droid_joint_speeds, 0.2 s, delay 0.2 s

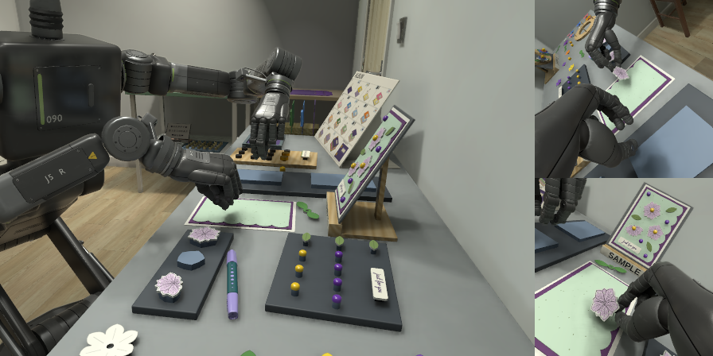R joints 61 28 -53 107 50 -55 27, 538 28 45, 10 41 -91, 74 58 34, 0, tips 12 39 123, 19 48 124, 6 44 68, -10 42 60, -22 41 54. L joints 80 61 -58 103 106 -74 -36, 486 224 92, 1 -4 -100, -28 96 -4, 20, tips 15 -29 124, 24 -64 125, 6 -64 125, -10 -40 66, -21 -39 59. Torso joints 180. Base. Camera 956 -508 325, -50 80 -32, 84 54 3

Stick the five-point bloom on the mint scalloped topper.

[-0.01, 0.00, 0.00, -0.01, 0.00, 0.01, -0.01, 1.00, 0.000, 0.000, 0.000, 0.000, 0.000, 0.000, 0.000, 0.000, 0.000, 0.000, 0.000, 0.000, 0.000, 0.000, 0.000, 0.00, 0.00, 0.00, 0.00, 0.00, 0.00, 0.00, 0.79, 0.000, 0.000, 0.000, 0.000, 0.000, 0.000, 0.000, 0.000, 0.000, 0.000, 0.000, 0.000, 0.000, 0.000, 0.000, 0.000, 0.000, 0.000, 0.00]
